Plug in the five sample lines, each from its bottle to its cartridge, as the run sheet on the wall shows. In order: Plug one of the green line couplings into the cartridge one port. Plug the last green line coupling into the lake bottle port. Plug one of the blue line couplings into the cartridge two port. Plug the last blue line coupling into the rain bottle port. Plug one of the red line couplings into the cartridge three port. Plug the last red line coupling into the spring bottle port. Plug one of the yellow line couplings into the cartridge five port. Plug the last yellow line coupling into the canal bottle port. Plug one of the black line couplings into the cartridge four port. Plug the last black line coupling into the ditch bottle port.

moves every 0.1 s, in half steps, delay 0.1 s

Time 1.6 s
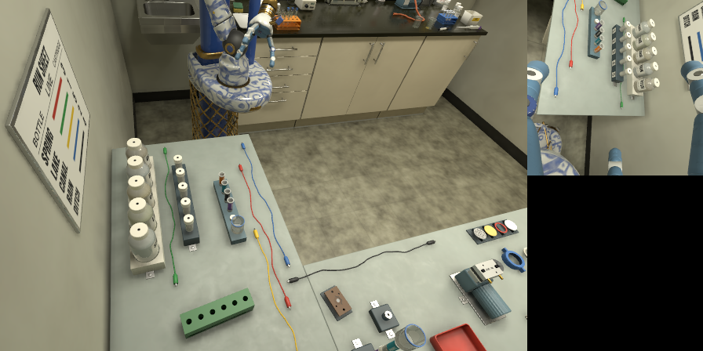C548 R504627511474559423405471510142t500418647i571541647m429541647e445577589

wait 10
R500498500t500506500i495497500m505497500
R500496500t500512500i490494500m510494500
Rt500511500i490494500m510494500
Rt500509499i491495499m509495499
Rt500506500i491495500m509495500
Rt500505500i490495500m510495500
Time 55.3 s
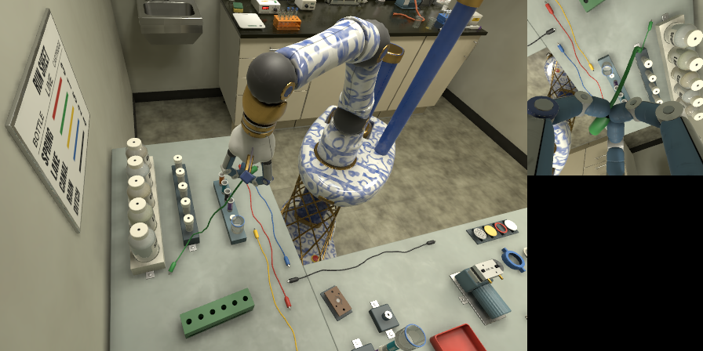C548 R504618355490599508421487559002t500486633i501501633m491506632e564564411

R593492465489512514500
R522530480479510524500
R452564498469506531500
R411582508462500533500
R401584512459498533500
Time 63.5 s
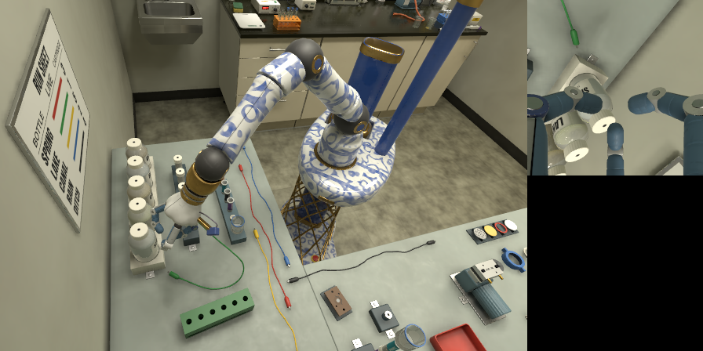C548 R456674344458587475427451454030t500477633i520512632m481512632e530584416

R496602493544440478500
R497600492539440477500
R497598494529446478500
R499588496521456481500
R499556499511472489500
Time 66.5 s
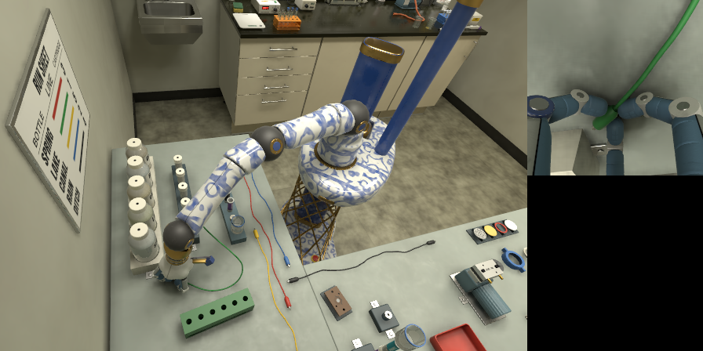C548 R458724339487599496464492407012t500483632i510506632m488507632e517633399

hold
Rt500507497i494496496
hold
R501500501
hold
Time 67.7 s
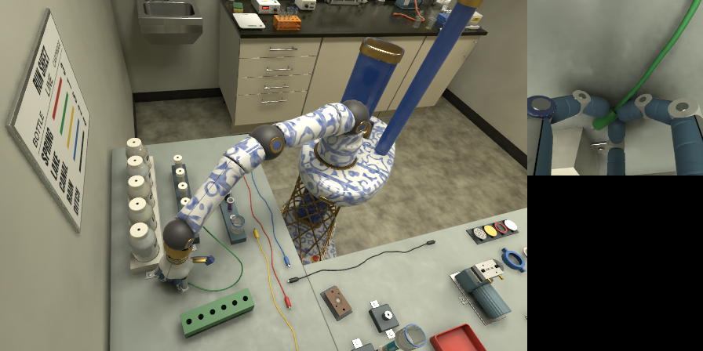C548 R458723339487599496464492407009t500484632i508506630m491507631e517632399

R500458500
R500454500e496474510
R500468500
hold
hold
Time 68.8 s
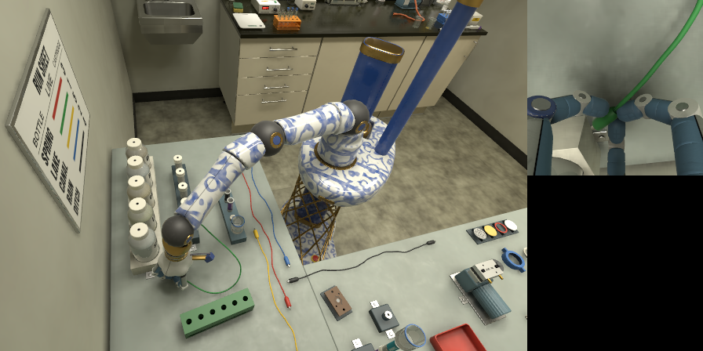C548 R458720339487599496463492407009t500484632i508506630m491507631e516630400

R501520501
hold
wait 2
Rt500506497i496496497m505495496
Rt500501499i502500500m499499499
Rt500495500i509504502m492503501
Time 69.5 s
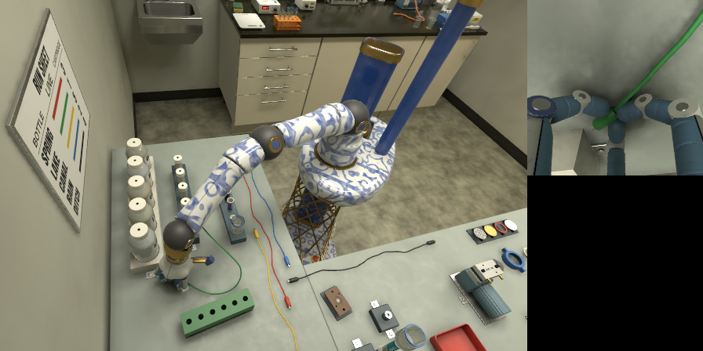C548 R458724339487599496464491407009t500484632i508506630m491507631e516633399

Rt500493501i511505502m490504502
Rt500493501i511505502m490504502
Rt500497500i506503501m495502501
Ri502501500
hold
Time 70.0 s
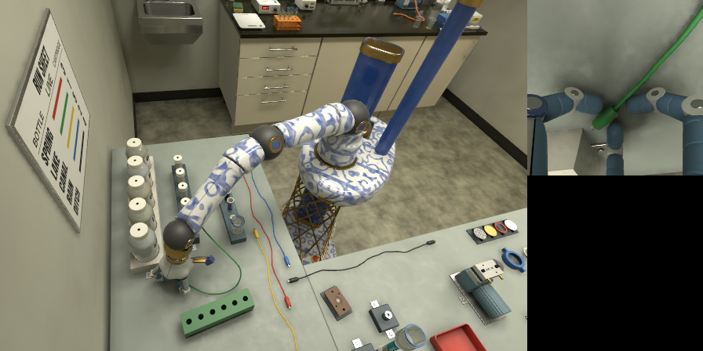C548 R458724339487599496464491407030t500477633i520512633m480511633e516633399

hold
hold
R497500497499516501500
R496500496499528501500
R497502497499522501500
hold
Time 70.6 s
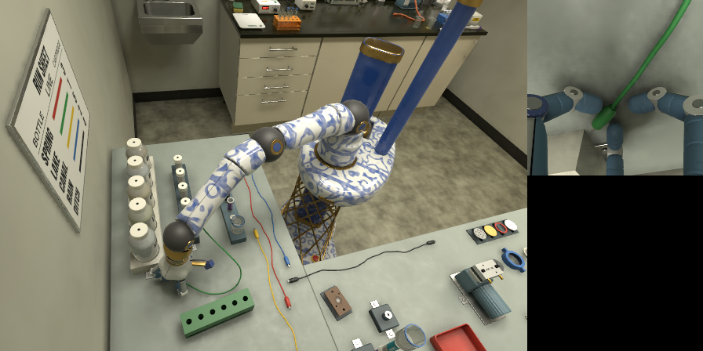C548 R457724339486599497453490412030t500477632i520512633m480511633e517634398

hold
Rt500500501
R500500500t500503501i498499500m503499500
Rt500505501i496497500m505497500
hold
Rt500504500i496497500m505497500
Rt500503500i495498500m505497500
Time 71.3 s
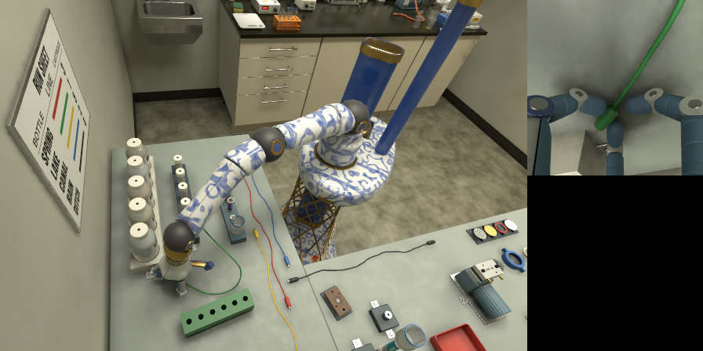C548 R457724339486599497451490413022t500482633i517510633m484509633e517634398

Rt500501500i495498500m503499499
Rt500498500i495498500m500500499
Ri496497500
Ri496497500
Ri495497500
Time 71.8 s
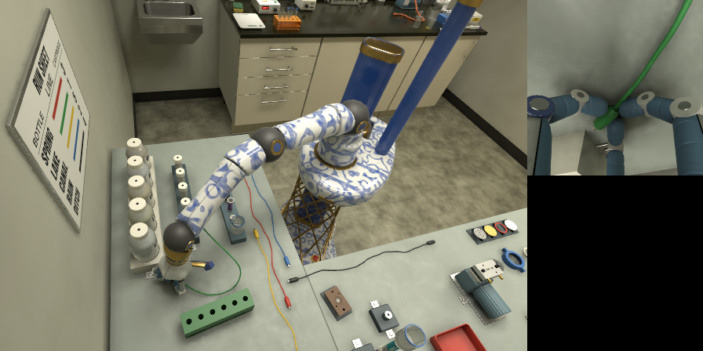C548 R457724339486599497451490413015t500482632i511506633m486509633e517634398

Ri495497500
Ri499499499
Rt500503499i497498497m504497498
Rt500505498i496497496m506496497
Rt500504499i497498498m504497498
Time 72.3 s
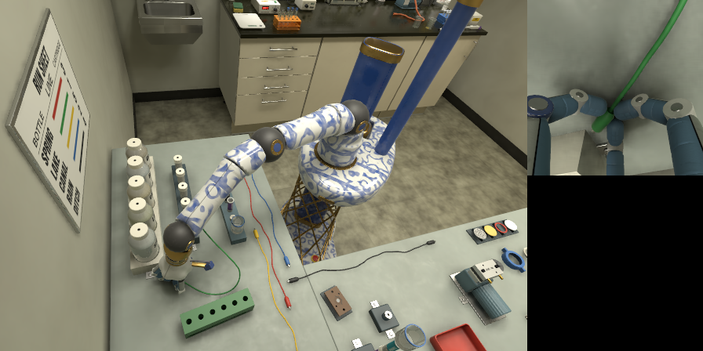C548 R457724339486599497451490413011t500482632i506504632m487508632e517634398

R500496500t500504498i496498497m504497497
R500490500t500505498i495497496m505497497
R500480500
R500470500t500505498i495497497m505496497
R500458500i496497497
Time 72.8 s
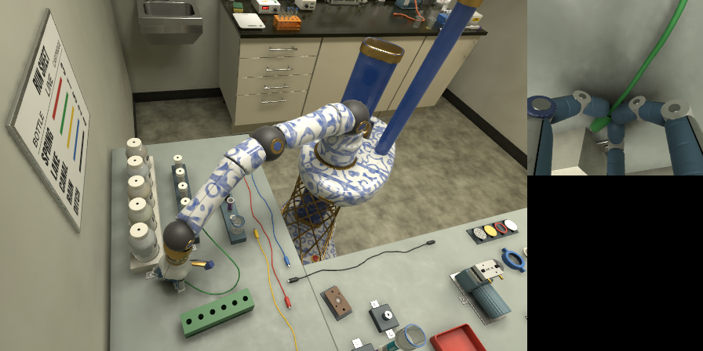C548 R457722339486599497451490413005t500485632i503503630m491507631e517632398

R500454500t500505497
R500468500i496497497m505496497
Rt500505497i495497497
hold
R500500500t500506497i495496496
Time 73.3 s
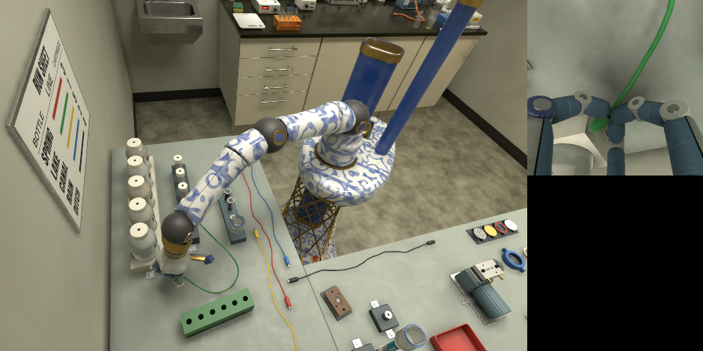C548 R457714339486599497451490413003t500485632i502502630m491507631e517627399

Rm506495496
hold
hold
hold
hold
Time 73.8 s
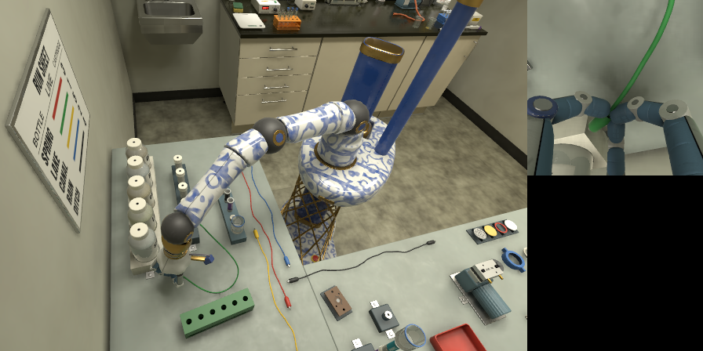C548 R457714339486599497451490413003t500486632i502502630m491506631e517627399

Rt500505497i496497497m504496497
hold
hold
hold
hold
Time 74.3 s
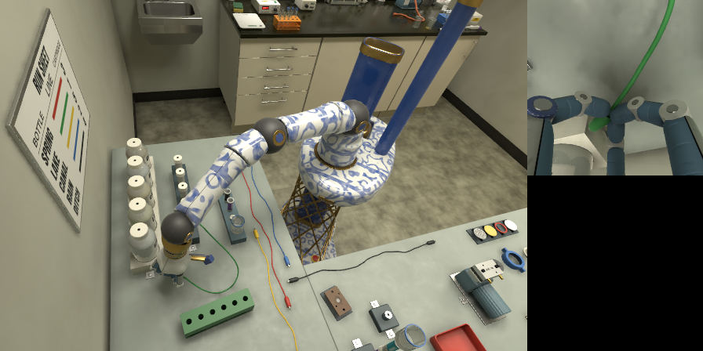C548 R457714339486599497451490413003t500486632i502502631m491506631e517627399

hold
hold
hold
Rt500505497
hold
hold
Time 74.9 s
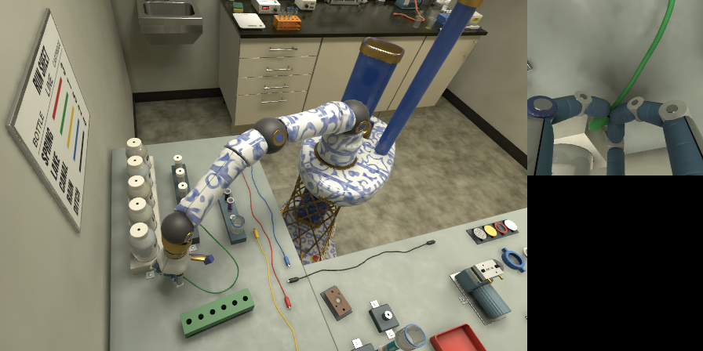C548 R457714339486599497451490413003t500486632i502502631m491506631e517627399

hold
hold
hold
hold
hold
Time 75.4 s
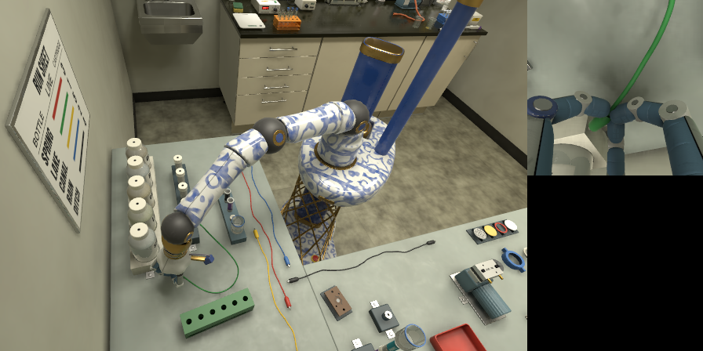C548 R457714339486599497451490413003t500486632i502502631m491506631e517627399

hold
hold
hold
hold
hold
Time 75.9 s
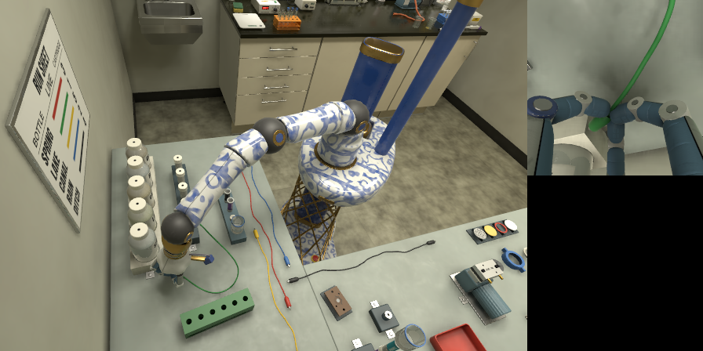C548 R457714339486599497451490413003t500486632i502502631m491506631e517627399

hold
hold
hold
hold
hold
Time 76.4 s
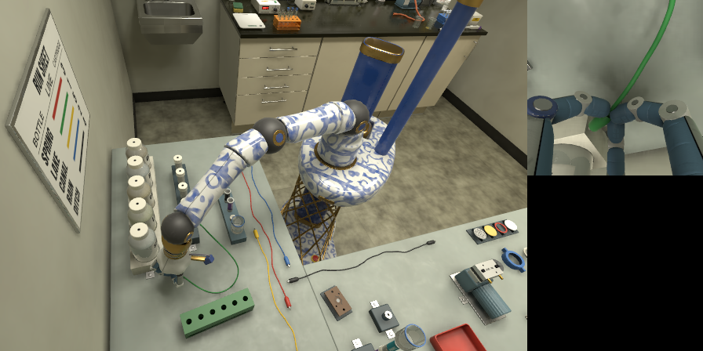C548 R457714339486599497451490413003t500486632i502502631m491506631e517627399

hold
hold
hold
hold
hold
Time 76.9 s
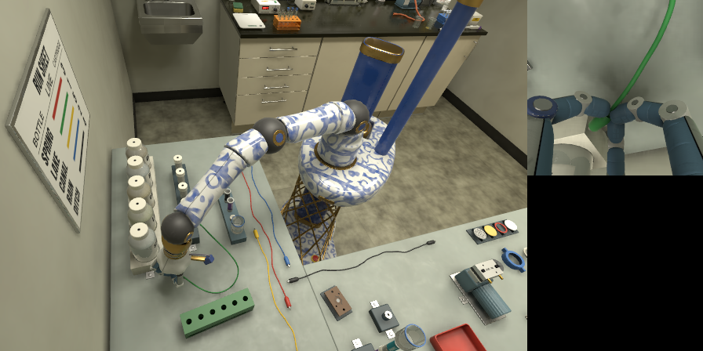C548 R457714339486599497451490413003t500486632i502502631m491506631e517627399

hold
hold
hold
hold
hold
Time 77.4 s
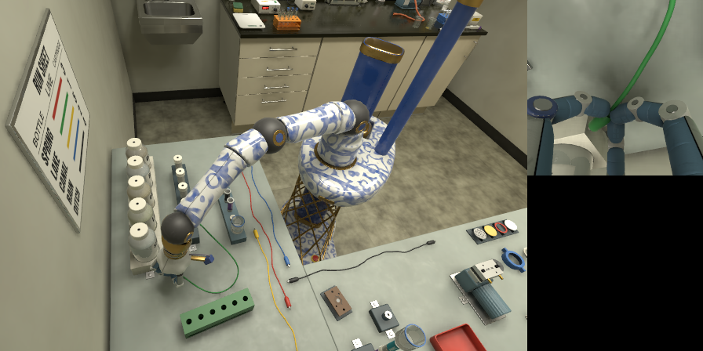C548 R457714339486599497451490413003t500486632i502502631m491506631e517627399

hold
hold
hold
hold
hold
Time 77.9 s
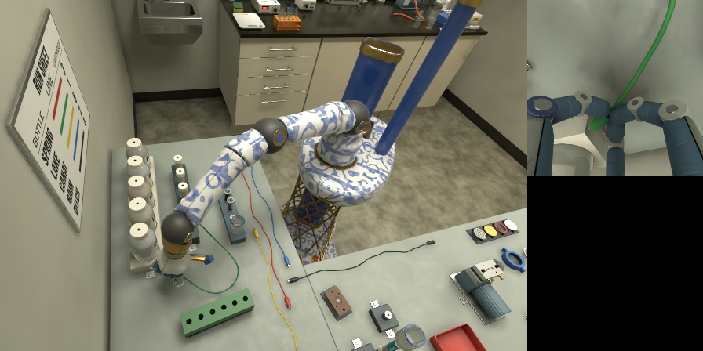C548 R457714339486599497451490413003t500486632i502502631m491506631e517627399

hold
hold
hold
hold
hold
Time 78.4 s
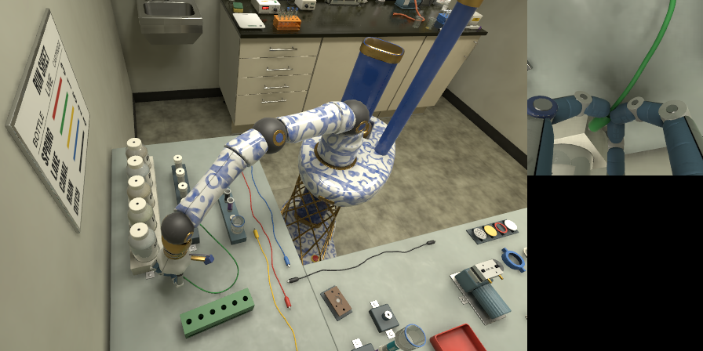C548 R457714339486599497451490413003t500486632i502502631m491506631e517627399

hold
hold
hold
hold
hold
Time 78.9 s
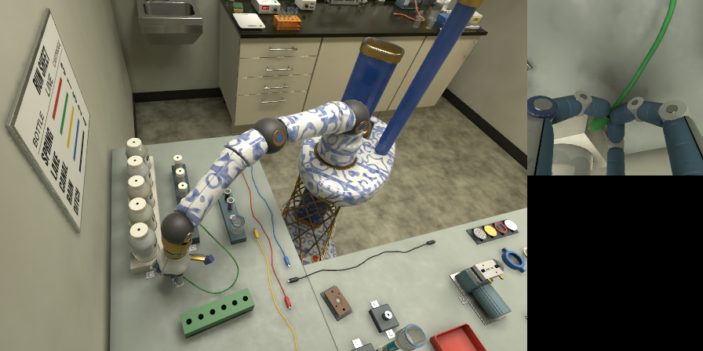C548 R457714339486599497451490413003t500486632i502502631m491506631e517627399

hold
hold
hold
hold
hold
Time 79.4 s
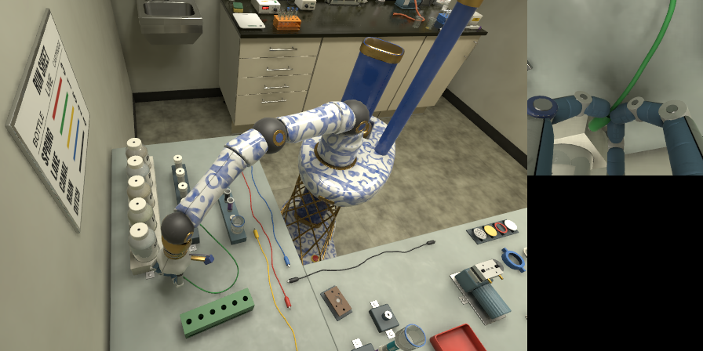C548 R457714339486599497451490413003t500486632i502502631m491506631e517627399

hold
hold
hold
hold
hold
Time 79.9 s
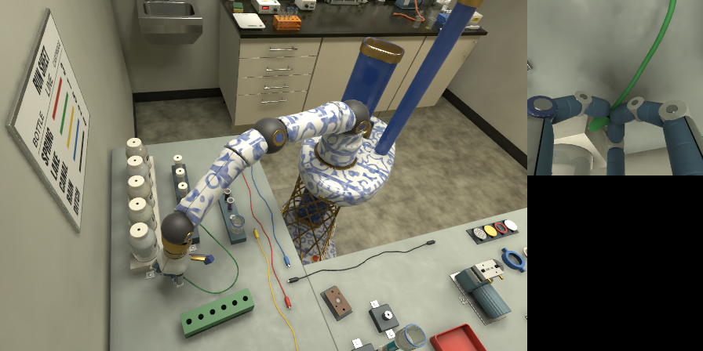C548 R457714339486599497451490413003t500486632i502502631m491506631e517627399

hold
hold
hold
hold
hold
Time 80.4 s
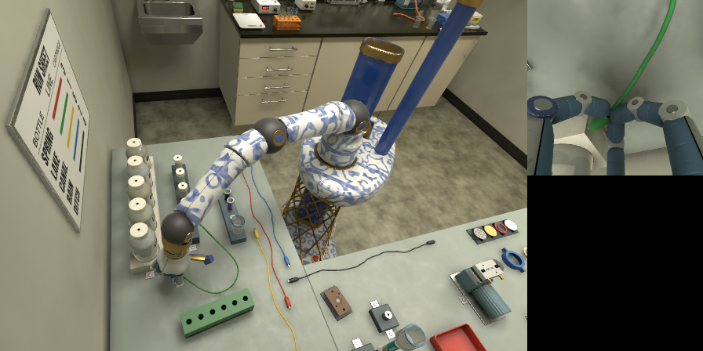C548 R457714339486599497451490413003t500486632i502502631m491506631e517627399

hold
hold
hold
hold
hold
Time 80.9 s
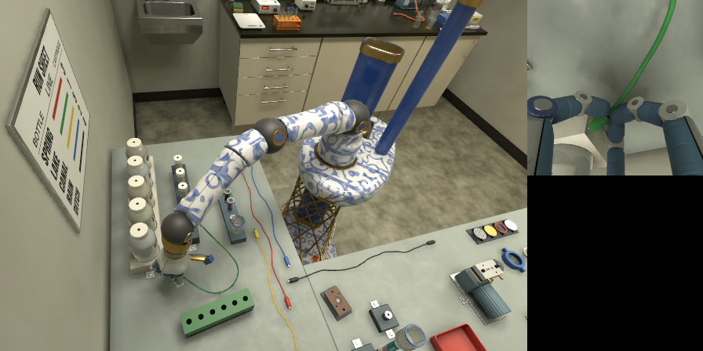C548 R457714339486599497451490413003t500486632i502502631m491506631e517627399

hold
hold
hold
hold
hold
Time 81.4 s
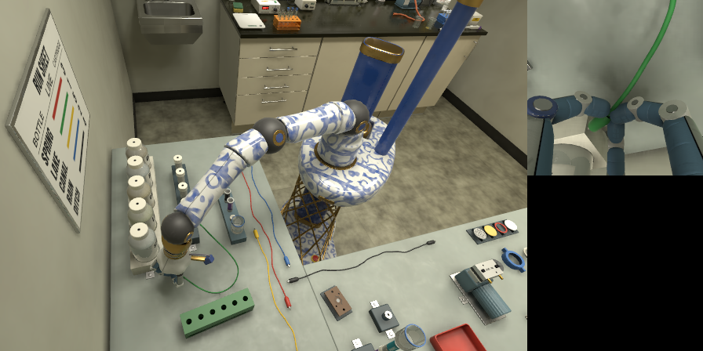C548 R457714339486599497451490413003t500486632i502502631m491506631e517627399

hold
hold
hold
hold
hold
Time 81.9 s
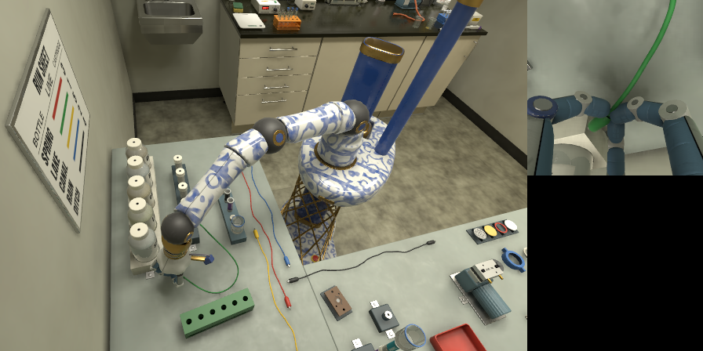C548 R457714339486599497451490413003t500486632i502502631m491506631e517627399

hold
hold
hold
hold
hold
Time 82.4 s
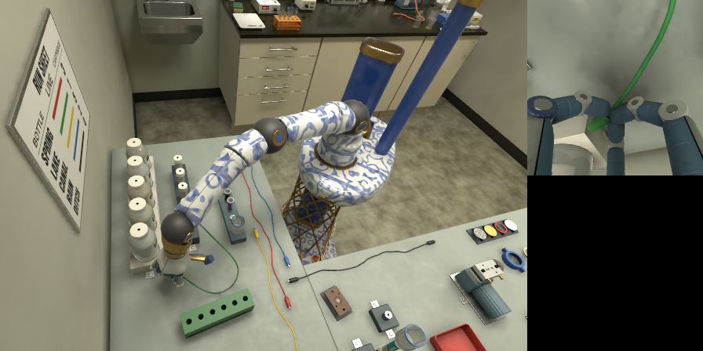C548 R457714339486599497451490413003t500486632i502502631m491506631e517627399

hold
hold
hold
hold
hold
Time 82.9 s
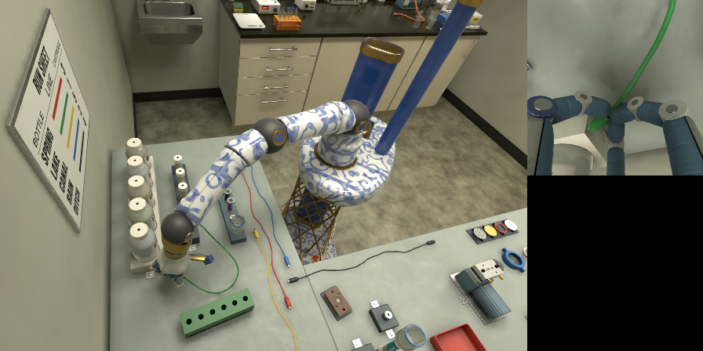C548 R457714339486599497451490413003t500486632i502502631m491506631e517627399

hold
hold
hold
hold
hold
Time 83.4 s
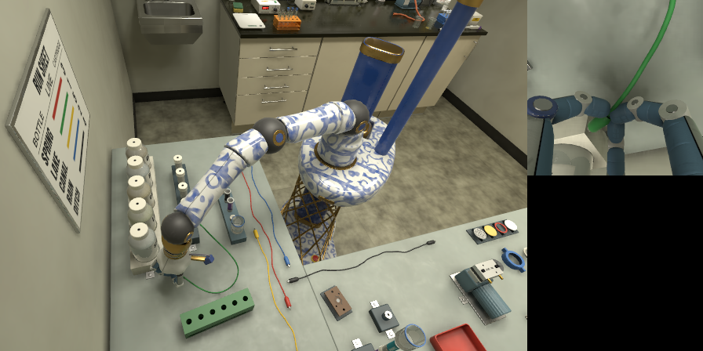C548 R457714339486599497451490413003t500486632i502502631m491506631e517627399

hold
hold
hold
hold
hold
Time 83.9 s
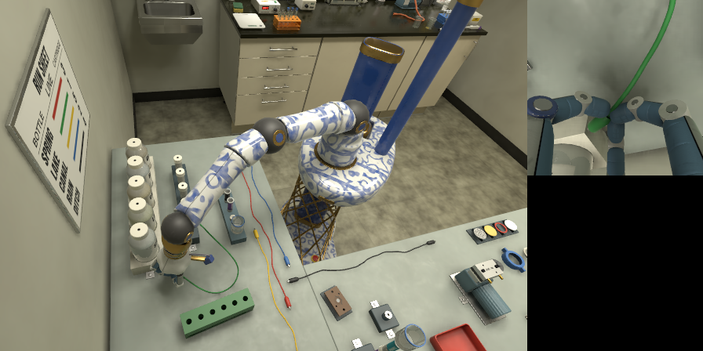C548 R457714339486599497451490413003t500486632i502502631m491506631e517627399

hold
hold
hold
hold
hold
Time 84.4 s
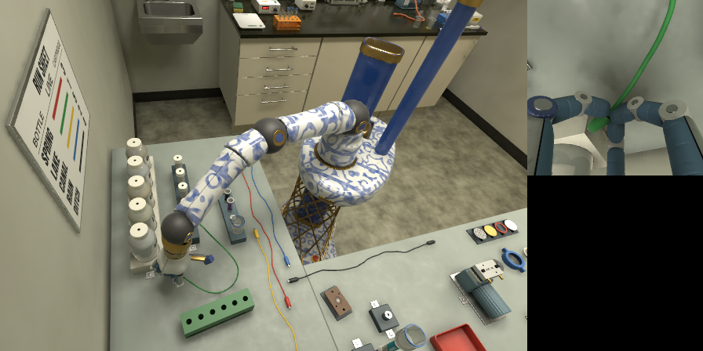C548 R457714339486599497451490413003t500486632i502502631m491506631e517627399

hold
hold
hold
hold
hold
